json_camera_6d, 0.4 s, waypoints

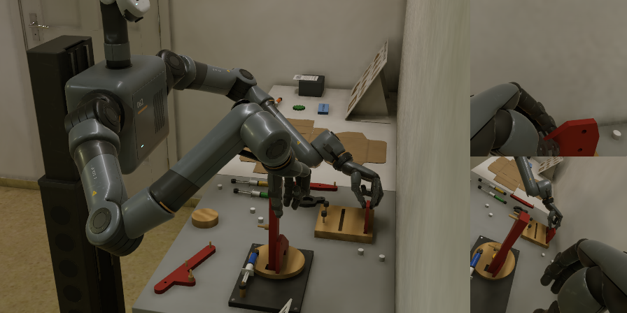R 104 103 1254, 1 91 41, 56 -34 75, 30, tips 17 23 123, 26 70 125, 6 70 124, -13 40 67. L 380 135 1718, 2 95 -30, -98 7 18, 2, tips 16 -38 123, 24 -57 125, 6 -57 124, -13 -40 61. Base. Camera 907, -1 -91 -41
{"right": {"position": [0.104, 0.103, 1.254], "rotation": [-0.828, -0.221, 0.516, 0.561, -0.344, 0.753], "gripper": 0.030, "thumb": [0.017, 0.023, 0.123], "index": [0.026, 0.070, 0.125], "middle": [0.006, 0.070, 0.124], "ring": [-0.013, 0.040, 0.067]}, "left": {"position": [0.380, 0.135, 1.718], "rotation": [-0.191, -0.289, -0.938, -0.981, 0.074, 0.177], "gripper": 0.002, "thumb": [0.016, -0.038, 0.123], "index": [0.024, -0.057, 0.125], "middle": [0.006, -0.057, 0.124], "ring": [-0.013, -0.040, 0.061]}, "base": [0.000, 0.000, 0.000]}

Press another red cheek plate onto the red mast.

{"right": {"position": [0.104, 0.104, 1.253], "rotation": [-0.828, -0.221, 0.516, 0.561, -0.344, 0.753], "gripper": 0.030, "thumb": [0.017, 0.023, 0.123], "index": [0.026, 0.070, 0.125], "middle": [0.006, 0.070, 0.124], "ring": [-0.013, 0.041, 0.066]}, "left": {"position": [0.380, 0.112, 1.708], "rotation": [-0.190, -0.287, -0.939, -0.982, 0.060, 0.180], "gripper": 0.000, "thumb": [0.021, -0.072, 0.105], "index": [0.022, -0.037, 0.116], "middle": [0.006, -0.040, 0.115], "ring": [-0.013, -0.041, 0.058]}, "base": [0.000, 0.000, 0.000]}
